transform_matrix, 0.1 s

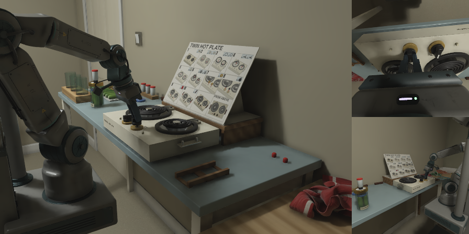R 308 19 108, 34 0 -94, -3 100 -1, 12. Base. Camera -83 -899 412, 49 82 -29, 86 -51 0
matrix: -0.941 -0.029 0.336 0.308 -0.030 1.000 0.003 0.019 -0.336 -0.007 -0.942 0.108; gripper: 0.012
base: 0.000 0.000 0.000

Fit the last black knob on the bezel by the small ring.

matrix: -0.942 -0.029 0.334 0.307 -0.030 1.000 0.003 0.019 -0.334 -0.007 -0.943 0.103; gripper: 0.000
